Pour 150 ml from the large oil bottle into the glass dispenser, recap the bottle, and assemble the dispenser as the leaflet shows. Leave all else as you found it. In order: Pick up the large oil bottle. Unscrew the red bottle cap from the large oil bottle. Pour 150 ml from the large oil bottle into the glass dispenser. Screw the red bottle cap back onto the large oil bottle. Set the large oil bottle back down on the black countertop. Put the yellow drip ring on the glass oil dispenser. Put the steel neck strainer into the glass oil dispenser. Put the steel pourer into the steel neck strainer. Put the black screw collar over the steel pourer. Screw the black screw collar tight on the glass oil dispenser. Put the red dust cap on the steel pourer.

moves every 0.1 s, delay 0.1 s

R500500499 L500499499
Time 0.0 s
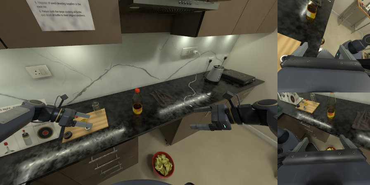C537 R564597320435564542557503582110e565542229 L430611328575562523553463424110e414544248

B501502504
B503507514
R499499500 B506514528
B508521541
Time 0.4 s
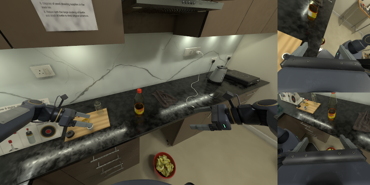C537 R564597320435564542557503582110e565542228 L430611328575562523554464424110e415544249

B510527552
B512531560
B513535569
B513538573
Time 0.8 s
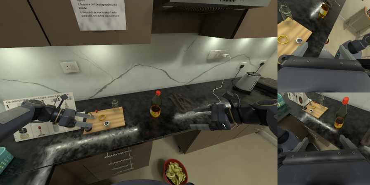C537 R564597320435564542557503582110e564542229 L430611328575562523553464424110e414544248

L499500499 B513538572
B513537571
B512533565
B511529558
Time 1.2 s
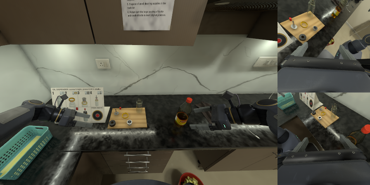C537 R564597320436564542557503582110e565542229 L430611328575562523553463424110e415544248

B510525549
B507519537
B505511523
hold
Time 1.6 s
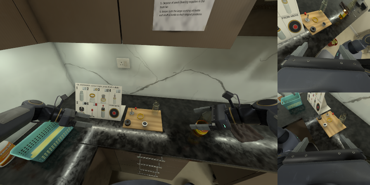C537 R564597320436564542557503582110e566542229 L431611328575562523553463424110e415544248

hold
hold
hold
hold
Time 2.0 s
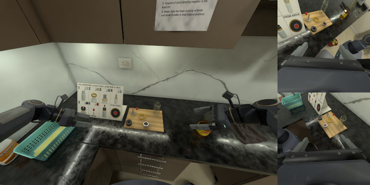C537 R564597320435564542557503582110e565542229 L430611328575562523553463424110e414544248

R504501500501502500500 L504499501503502501500
R510504500502506501500 L509498502506505502460
R517508500503511503500 L517497504512510505460
R525512501504516503500 L525497507518515507460
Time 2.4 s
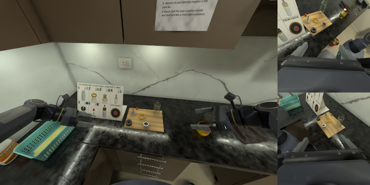C537 R568599321438561549564502577110e564542228 L434610329575562523548473416110e415544248

R536517502506521504500 L532497510523520509500
R543520503508526505500 L537496513527523510460
R549522504509529505500 L541495514530525511466
R550522503509530504500 L541495513530525511500
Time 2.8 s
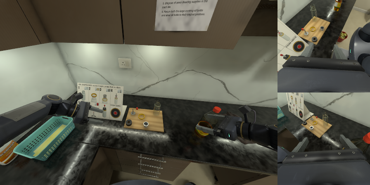C537 R589608322461549578590500544110e562542229 L452609335573564523512521403057e415544249

R550523502509530503500 L540495513529526511500
R548522501509529502500 L541495514529527512500
R540518500508523501500 L540495514529526512500
R532514499506519500500 L541495513529526511500
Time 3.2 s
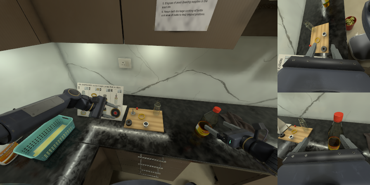C537 R608617323494537593600500506110e565541234 L471607342571567523468559426050e414544254

R522509499504513500500 L541495514529527511500
R512504499502507500500 L540495514528526511500
R505501500501504500500 L540495513528526511500
R501500499 L540495513528527512500
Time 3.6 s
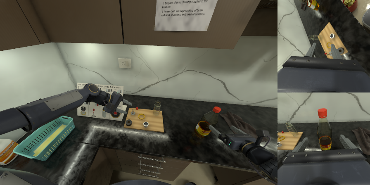C537 R613620322504535594600500496110e567541237 L486605347569569523439572468050e414546264

L540495513528528512500
L540495513527527511500
L541495513528528511500
L540495513527528511500
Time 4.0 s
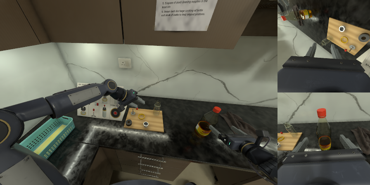C537 R613620322504534594600500496110e567541237 L505603353567571524426561528050e419549277

L540495514527528511500
L540495514527529512500
L541494513527529512500
L541494513526528511500
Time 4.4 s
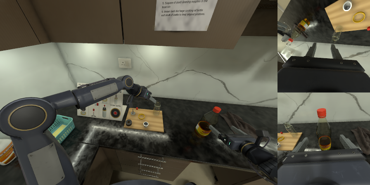C537 R613620322504535594600500496110e567541237 L523601360565573524442526577050e429553291

L539495512526528511500
L538496512526528511500
L533496511522525510500
L526496508517519508500
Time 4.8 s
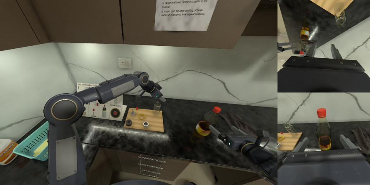C537 R613620322504535594600500496110e567541237 L539600365563574524478487597050e441559302

L518497505512514505500
R499499499 L510498503507508503500
L503498501504503501500
hold
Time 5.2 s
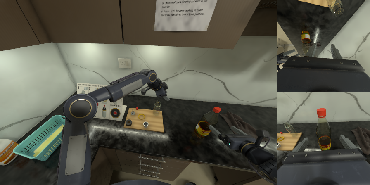C537 R613620322504535594600500496110e567541237 L545599367562575525493474596050e447562304

L499499499
hold
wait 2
L498498498
R498498498
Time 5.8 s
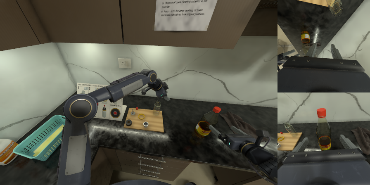C537 R613620322504534594600500496110e567541237 L545599367562574525493473596050e447562304

L498498498
hold
hold
hold
R499502501
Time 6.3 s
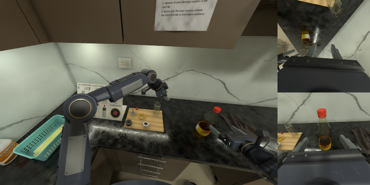C537 R613619322504535594600500496110e567541237 L545599367562574525493474596050e447562304

R499506504
R499513509
R499520514
R499526519
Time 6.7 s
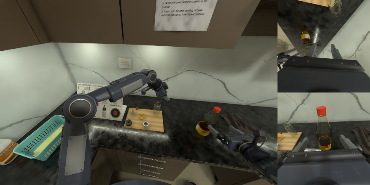C537 R613624326504535594600500496110e572542245 L545599367562574525493474596050e447562304

R500529522501500499500
R500529524
R500527525
R500521525
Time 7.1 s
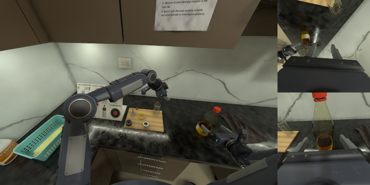C537 R613637336504534594600500496110e582548264 L545599367562574525493474596050e447561304

R500515523
R499509518
R499506514
R500502508
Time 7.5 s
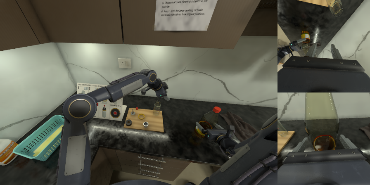C537 R613643345504534594600500496110e585552273 L545599367562574525493474596050e447561304

R499500504
R499499501
hold
hold
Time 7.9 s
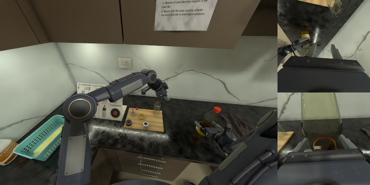C537 R614644347504534594600500496110e585552274 L545599367562574525493474596050e447561304

R499499499500500500497
hold
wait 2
R499499499500500500497
hold
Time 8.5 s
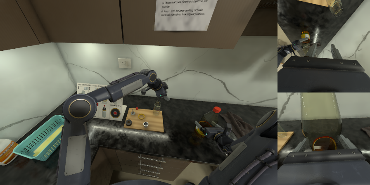C537 R614644347504534594600500496105e585552274 L545599367562574525493474596050e447561304

R499499499500500500497
hold
R499498499500500500497
hold
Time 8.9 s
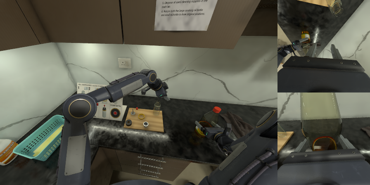C537 R614644347504534594600500496099e585552274 L545599367562574525493474596050e447561304

R499499499500500500497
hold
R499499499500500500497
hold
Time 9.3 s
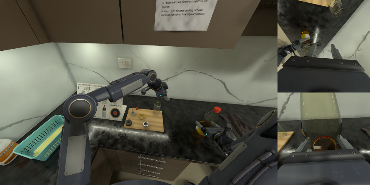C537 R614644347504534594600500496093e585552274 L545599367562574525493474596050e447561304

R499498499501500500497
hold
R499499499500500499497
hold
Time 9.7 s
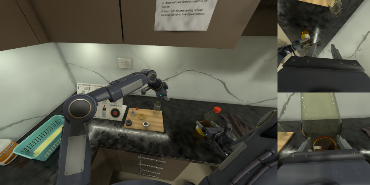C537 R614644348504534594600499496087e585552274 L545599367562574525493474596050e447561304

R499499499500500500497
hold
R499499499500500500497
hold
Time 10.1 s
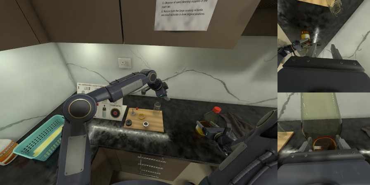C537 R614644348504534594600500496081e585552274 L545599367562574525493474596050e447561304

R499499499500500500497
hold
R499499499500500500497
hold
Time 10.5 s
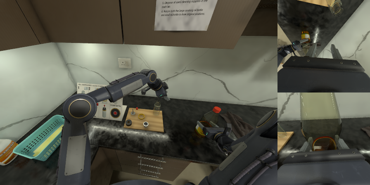C537 R614644348504534594600500496076e585552274 L545599367562574525493474596050e447561304

R498499499500500500497
hold
R498499499500499500497
hold
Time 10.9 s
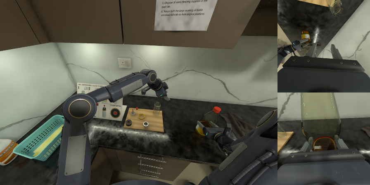C537 R613644348503534594600500496074e585552274 L545599367562574525493474596050e447561304

R499499498500500500497
hold
R499499499500500500497
hold
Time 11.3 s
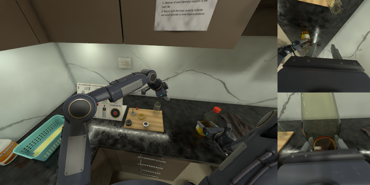C537 R614644347504534594600500496074e585552274 L545599367562574525493474596050e447561304

R499497499
R499495499
R496491501500498499500
R493488504500496499500
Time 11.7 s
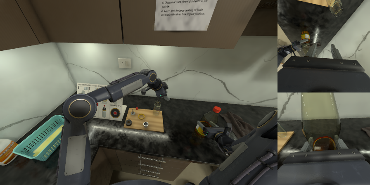C537 R613643348503534594600499497074e584551273 L545599367562574525493474596050e446561304

R488488508500494498500
R483487512500491496500
R478490516499488495500
R475492518499486494500
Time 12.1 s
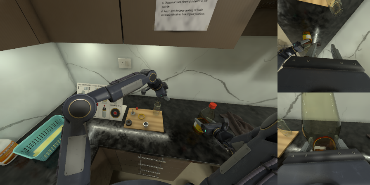C537 R606639353492536593599494511074e582550271 L545599367562574525493474596050e446561304

R473495519498485492500
R473496520498485490500
R473497520499485489500
R474497518499485489500
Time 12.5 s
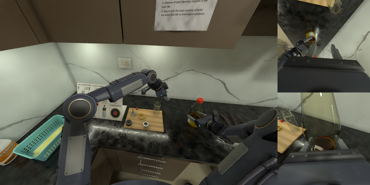C537 R593638364475542587591480536074e581550274 L545599367562574525493474596050e446561304

R475497517499486488500
R477497516500487487500
R477497516501487487500
R478496516502487487500
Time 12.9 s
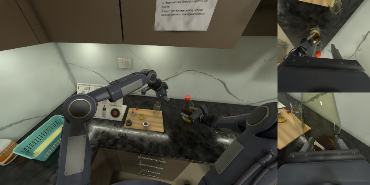C537 R585637371467547582578466552074e579550277 L545599367562574525493474596050e446561304

R479496516503487487500
R480497515503488486500
R481497514503489486500
R483497512503490488500
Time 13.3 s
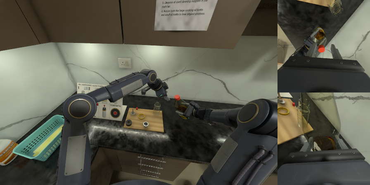C537 R576637378462551577559450563074e577551281 L545599366562574525493474596050e447561303

R486497510503491490500
R490498507503494492500
R493497504502496494500
R495497502501498496500
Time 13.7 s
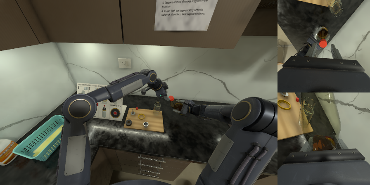C537 R572636382460553575546441567074e575552284 L545599366562574525493474596050e447561303

R497498500501499498500
hold
hold
hold
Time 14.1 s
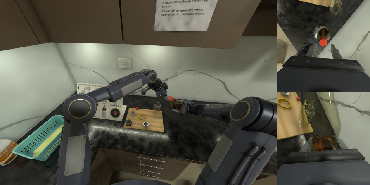C537 R571637382460554575544440567074e575552284 L545599366562574525493474596050e447561303

L500501499
L502503499
L504506500
L506508501
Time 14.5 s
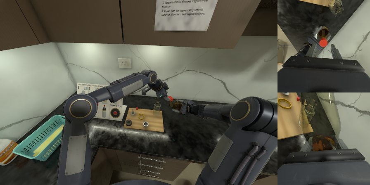C537 R571637382460554575544440567074e575552284 L547601367562574525493474596050e447562304

L508510502
L509511502
L508509502
L505507501
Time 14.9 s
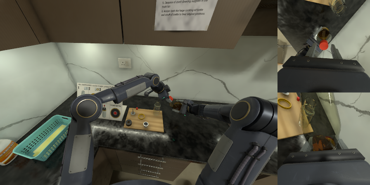C537 R571637382460554575544440567074e575552284 L551606368562574525493474596050e451564306

L503504500
L501502499
L500500499
hold
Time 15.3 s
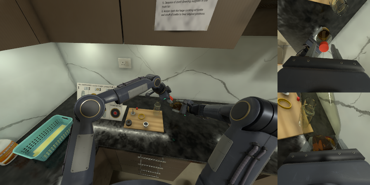C537 R571637382460554575544440567074e575552284 L552607368562574525493474596050e452565307

L499499499500500500475
hold
hold
hold
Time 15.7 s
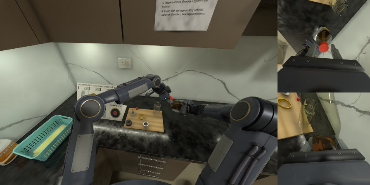C537 R571637382460554575544440567074e575552284 L552607369562574525493474596045e452565307

hold
hold
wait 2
L498499498493492497500
L498499498485483494500
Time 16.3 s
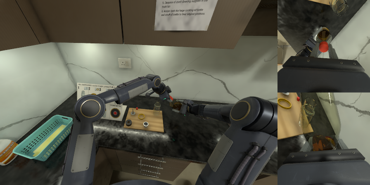C537 R571637382460555574543441568074e575552284 L551607368562575525489477597031e452565307

L499498499478473490500
R501496500504503501500 L499498499472466488500
L498498499469463487500e504497497
L498498499470464487500
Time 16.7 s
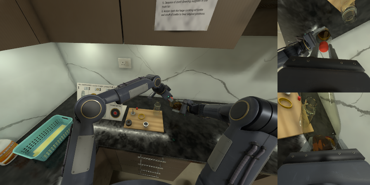C537 R571637383461553575545440566074e575552284 L552607368562574525452511587031e454563304

L497499499470465487500
L498499499471465488500
L498498499471465489500
L498498499471465488500
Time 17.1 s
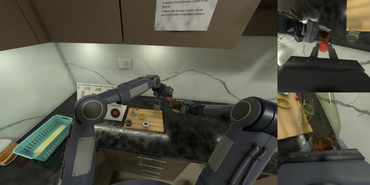C537 R571637383461553576545440566074e575552284 L552607368562574525423553536031e456561301

L497499499471465488500
L497499499471465488500
L498498499471464488500
L498499499471464489500
